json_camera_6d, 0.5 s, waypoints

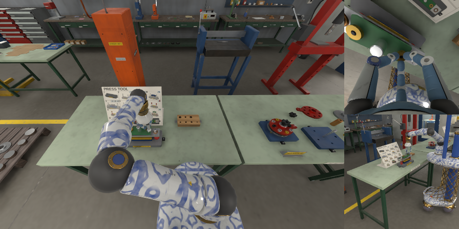R -154 82 714, 0 64 77, 100 -1 1, 12, tips 0 -15 147, 12 6 146, -13 5 146. Base. Head 0 50. Camera 1604, 0 -65 -76
{"arm": {"position": [-0.154, 0.082, 0.714], "rotation": [-0.012, -0.768, 0.641, 1.000, -0.007, 0.010], "gripper": 0.012, "thumb": [0.000, -0.015, 0.147], "index": [0.012, 0.006, 0.146], "middle": [-0.013, 0.005, 0.146]}, "base": [0.000, 0.000, 0.000], "head": [0.001, 0.869]}

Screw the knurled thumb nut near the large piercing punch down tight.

{"arm": {"position": [-0.153, 0.086, 0.717], "rotation": [0.833, -0.425, 0.355, 0.553, 0.638, -0.536], "gripper": 0.020, "thumb": [0.000, -0.015, 0.147], "index": [0.013, 0.014, 0.148], "middle": [-0.017, 0.011, 0.149]}, "base": [0.000, 0.000, 0.000], "head": [-0.001, 0.869]}
